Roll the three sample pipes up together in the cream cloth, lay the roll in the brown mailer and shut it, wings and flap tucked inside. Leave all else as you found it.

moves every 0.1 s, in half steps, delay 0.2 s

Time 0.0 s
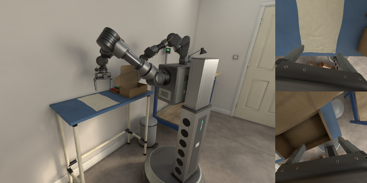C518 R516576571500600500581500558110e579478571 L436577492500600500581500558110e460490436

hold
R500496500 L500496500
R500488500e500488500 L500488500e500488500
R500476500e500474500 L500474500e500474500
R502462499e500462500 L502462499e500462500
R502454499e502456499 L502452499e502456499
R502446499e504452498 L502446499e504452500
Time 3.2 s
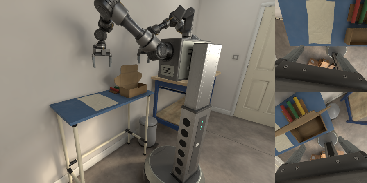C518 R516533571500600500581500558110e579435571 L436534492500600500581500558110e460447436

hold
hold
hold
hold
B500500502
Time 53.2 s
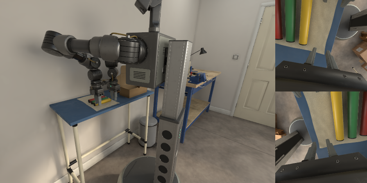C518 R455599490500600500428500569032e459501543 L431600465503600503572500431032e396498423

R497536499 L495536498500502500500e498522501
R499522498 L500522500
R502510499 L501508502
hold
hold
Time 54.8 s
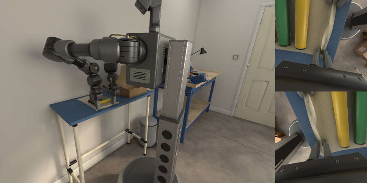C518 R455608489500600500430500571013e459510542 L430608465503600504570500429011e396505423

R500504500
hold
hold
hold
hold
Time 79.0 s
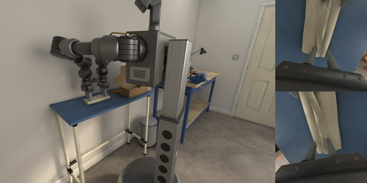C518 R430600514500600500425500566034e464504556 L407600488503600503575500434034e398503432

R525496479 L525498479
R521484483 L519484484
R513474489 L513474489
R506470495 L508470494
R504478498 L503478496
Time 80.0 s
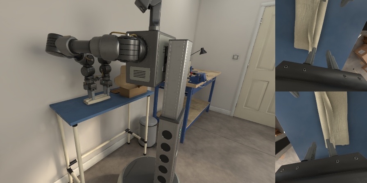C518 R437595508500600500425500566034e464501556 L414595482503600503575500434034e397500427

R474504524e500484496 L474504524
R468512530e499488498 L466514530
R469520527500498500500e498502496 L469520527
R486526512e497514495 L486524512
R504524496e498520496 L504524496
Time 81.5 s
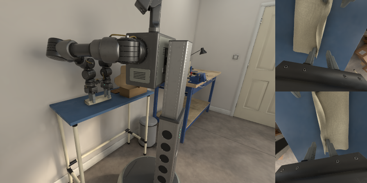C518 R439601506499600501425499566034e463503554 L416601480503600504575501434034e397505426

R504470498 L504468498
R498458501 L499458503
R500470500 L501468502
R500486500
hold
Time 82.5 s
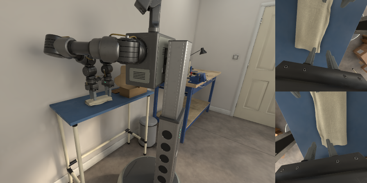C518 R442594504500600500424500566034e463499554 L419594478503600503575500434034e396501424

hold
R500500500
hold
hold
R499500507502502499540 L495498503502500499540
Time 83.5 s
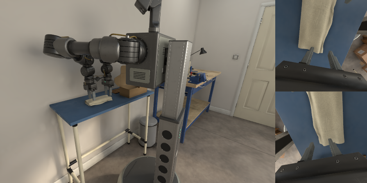C518 R441594508501600502425499567055e464499555 L415594480505600505575500434055e396501423

R489500537504504496536e504488507 L467500519504502498533
R492498524 L479498513
R497500513 L491500504
L496498502
hold
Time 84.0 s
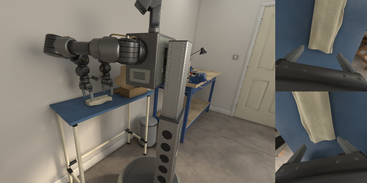C518 R438594517505600505427500569110e465497558 L407594484507599508573500432110e396500424

hold
hold
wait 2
R503506501500498500500 L503506501
R501514502 L505514502
R501526502500498500500 L505526502502498499500
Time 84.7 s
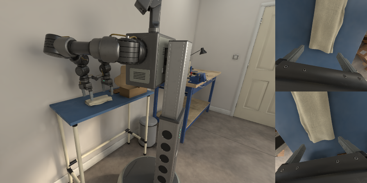C518 R438594518505600505427500569110e465497558 L407594484507599508573500432110e396500424

R501532502500498500500 L503532501
R501538502 L502540499
R500540500 L500540500
R500536500 L502536499
R500528500 L500526500
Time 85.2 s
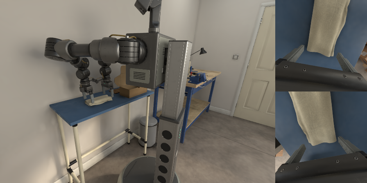C518 R438601518505600505426500567110e465502558 L407601485507599509574500433110e396505424

R500514500 L500516500
hold
hold
hold
hold
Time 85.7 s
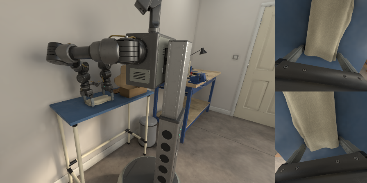C518 R438607518505600505426500567110e465507557 L407607485507599508574500433110e397510425

hold
R498500501
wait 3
R500500500500500500460 L502500499500500500460
R500500500500500500460 L502500499500500500460
R500500500500500500460 L500500500500500500460
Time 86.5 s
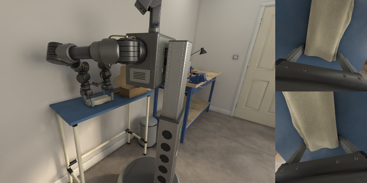C518 R438607518505600505426500567110e465507557 L407607485507599509574500433110e397510425

R500500500500500500490 L500498500500500500490
R500500500500500500490 L500498500500500500490
R502500499500500500490 L500500500500500500490
R502500499500500500490 L500500500500500500490
R500498500500500500490 L500500500500500500490
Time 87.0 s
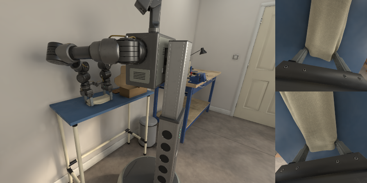C518 R438607518505600505426500567082e465507557 L408607485507599509574500433082e396510425

R500498500500500500490 L500500500500500500490
R500500500500500500490 L500500500500500500490
R500500500500500500490 L502500499500500500490
R500500500500500500490 L500500500500500500490
R500500500500500500490 L500500500500500500490
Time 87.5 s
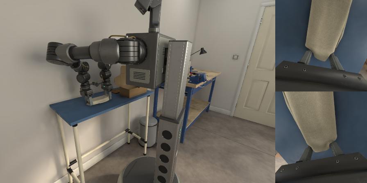C518 R438607518505600505426500567048e465507557 L407607485507599509574500433053e397510425

R500500500500500500490 L500500500500500500490
R500500500500500500490 L501498502500500500490
R500500500500500500490 L501498502500500500490
R500500500500500500490 L500500500500500500490
R500500500500500500490 L500500500500500500490
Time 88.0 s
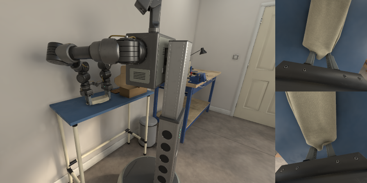C518 R438607518505600505426500567024e465507557 L408607485507599508574500433033e397510425

R502500499500500500491 L500500500500500500490
R502500499500500500493 L500500500500500500490
L500500500500500500490
L500500500500500500490
R500500500500500500495 L500500500500500500491
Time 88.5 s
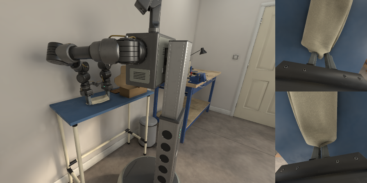C518 R438607518505600505426500567005e465507557 L407607485508599508574500433024e397510425

L500500500500500500493
L502500499500500500495
hold
hold
hold
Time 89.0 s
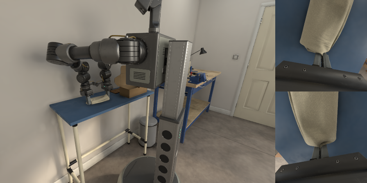C518 R438606518505600505426500567002e465506557 L408607484507599508574500433004e397510425

L501500502500500500490
hold
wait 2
R499500503 L498496501
R499490503e499484498 L500486500e502480504
R501474502e499470498 L500472500e500466504
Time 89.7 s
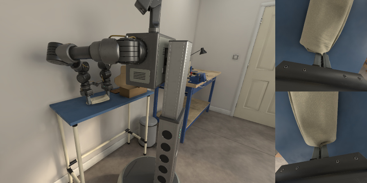C518 R438606518505600505426500567002e465506557 L408607485507599508574500433004e397510425

R500460500e499458498 L501458502e501456502
R502450499e500452500 L502450499e500454500
R500438500e501442502 L500438500e499442498
R502440499e501444502 L499440498e499444498
R502446499e500448500 L499448498e500450500
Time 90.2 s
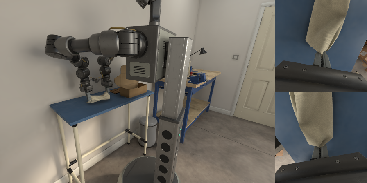C518 R438597518505600505426500567002e465498557 L408597485507599508574500433004e397501425

R500452500e500452500 L502454499e500454500
R500456500e500456500 L500456500e500456500
R500454500e500454500 L500454500e500456500
R502454499e500454500 L500454500e500456500
R500456500e500456500 L500456500e500458500
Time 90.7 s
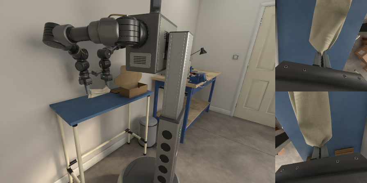C518 R438584518505600505426500567002e465485557 L407584485508599508574500433004e396488425

R502458499e500458500 L502458499e500458500
R500462500e500462500 L502462499e501460502
R500470500e499466498 L500468500e501466502
R500484500 Le501482502
hold
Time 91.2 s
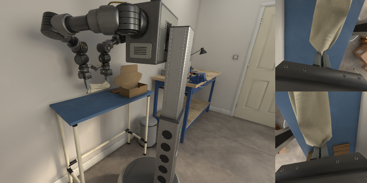C518 R438574518505600505426500567002e465474557 L408574485507599508574500433004e396477425

hold
L500496500
hold
hold
hold
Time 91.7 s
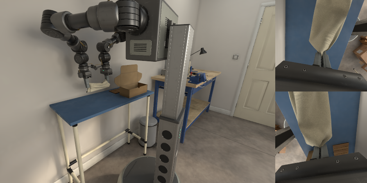C518 R437573518505600505426500567002e464472557 L407573485508599508574500433004e397475425

hold
R513494503 L512494501
R527490504 L523490502
R547482508501498502500 L546482506
R564476512 L564476512498498501500
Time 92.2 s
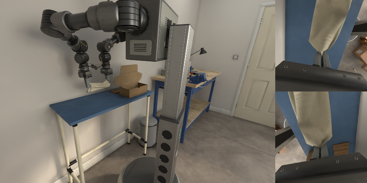C518 R439572518505600505426500567002e465472557 L409572485508599508574500433004e397475425

R581474520 L579474519
R587478526 L587478526
R589484534 L588484532
R585490540 L586490538
R577496542e538496550 L577494542e530502563
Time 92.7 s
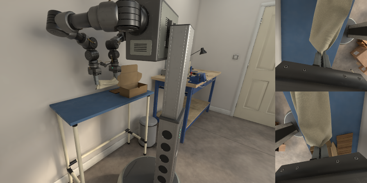C518 R457567523503600506425499567002e471468567 L427567489507599508575500433004e399473432

R567498540e537492542 L568496542e531502563
R549498531e529498535 L547498532e526502547
R531498522e525500523 L530500521e518504531
R514498511 L512498510e508496516
Le503502505
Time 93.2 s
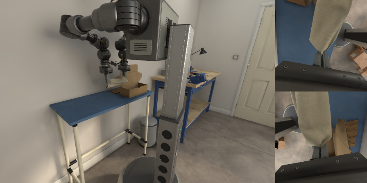C518 R474566533504600505425499567002e480468580 L443566499507600507574500433004e406475447

R499496498 L499496498
hold
hold
hold
hold
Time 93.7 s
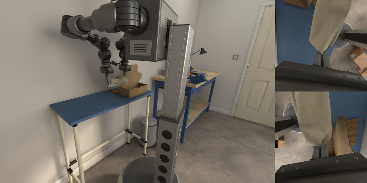C518 R475566533504600506425499567002e482468581 L444566500507599508575500433004e407475449

L500498500
hold
hold
hold
hold
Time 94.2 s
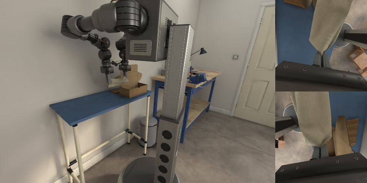C518 R475566534504600506425499567002e482468581 L444566500507599507574500433004e407475449

hold
B500500499
B500500498
B500500497
B500500497
B500500496
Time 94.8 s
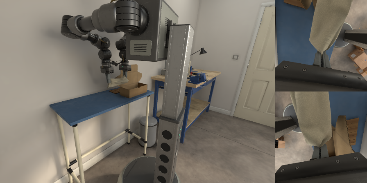C518 R475566534504600506426499567002e482468581 L444566500507599507574500433004e407475449

B500500495
B500500495
B500500494
B500500494
B500500493
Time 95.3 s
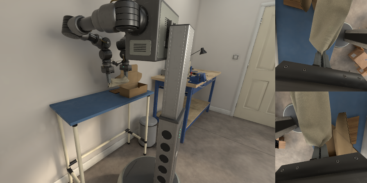C518 R476566535504600506427499568002e484468582 L445566501507599507573500432004e407475451

B500500493
B500500492
B500500492
B500500492
B500500492
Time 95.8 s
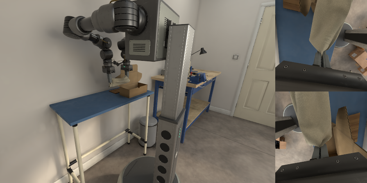C518 R479566536504600505428499570002e488468583 L447566504507599507571500430004e407475454

B500500491
B500500491
B500500491
B500500491
B500500491
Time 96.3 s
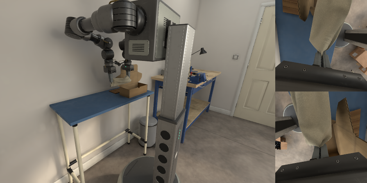C518 R481566538505600505431499572002e492468585 L448566507508599507569500428004e407475458

B500500491
B500500491
B500500491
B500500491
B500500491
